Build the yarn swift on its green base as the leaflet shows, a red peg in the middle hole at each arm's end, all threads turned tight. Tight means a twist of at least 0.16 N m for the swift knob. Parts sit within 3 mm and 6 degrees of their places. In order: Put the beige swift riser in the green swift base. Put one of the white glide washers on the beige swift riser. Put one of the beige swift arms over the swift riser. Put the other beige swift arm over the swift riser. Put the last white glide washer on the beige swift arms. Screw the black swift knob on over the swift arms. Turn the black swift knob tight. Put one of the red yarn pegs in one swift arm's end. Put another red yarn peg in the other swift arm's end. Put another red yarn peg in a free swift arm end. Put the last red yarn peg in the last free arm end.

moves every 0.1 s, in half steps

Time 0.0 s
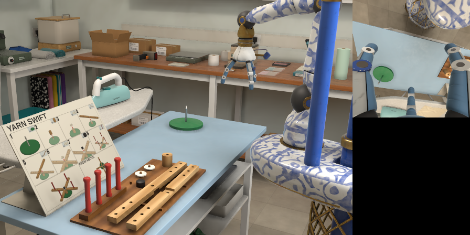C518 R566597688500600501430500429142t500418647i571541647m429541647e627517637

hold
B503498505
B511493517
B522488533
B532483548
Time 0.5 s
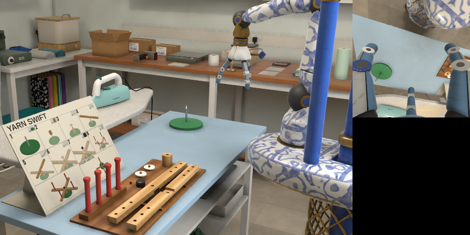C518 R560597691500600501435500424142t500418647i571541647m429541647e625517642

B539480557
B541478560
B539479558
B533482551
B525487538
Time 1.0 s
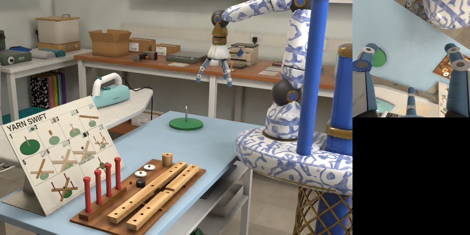C518 R540598697500600501451500413142t500418647i571541647m429541647e613517662

B514492521
hold
hold
hold
hold
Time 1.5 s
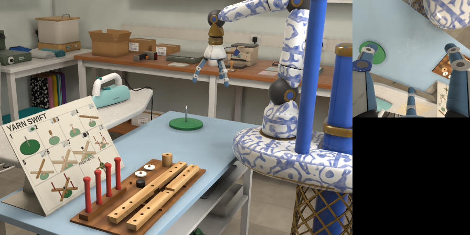C518 R538598697500600501453500412142t500418647i571541647m429541647e610517665

hold
hold
hold
R495480495500494500500t500503500i497499500m503498500
R487462484500486500500t500509500i493496500m507496500
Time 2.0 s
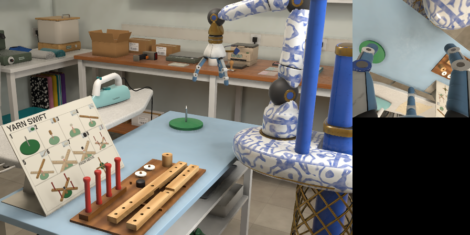C518 R537595697500600501455500410142t500420647i569540647m431540647e610517665

R467468459500478500500t500512500i490494500m510494500
R447488433500472500500t500511500i491494500m509495500
R432514414500466500500t500508500i491495500m509495500
R428534406498464500500t500506500i491495500m509495500
R428550404498462500500t500505500i491495500m509495500
